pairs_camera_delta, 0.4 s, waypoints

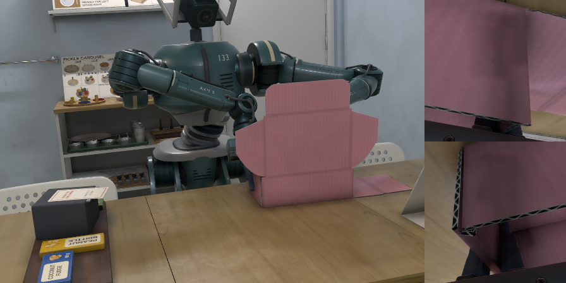R 108 107 1186, 14 94 -31, 99 -11 12, 12. L 325 103 1214, 12 94 -32, 99 -9 13, 3. Base. Camera 398, -6 -98 -21

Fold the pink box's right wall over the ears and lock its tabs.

R: position x=+1 y=+3 z=+1 rotation rx=+0.5 ry=-0.4 rz=+1.0 grip=-12 | L: position x=+1 y=+10 z=+3 rotation rx=+0.5 ry=+0.1 rz=+0.5 grip=-3 | base forward=+0 left=+0 turn_left=+0.0
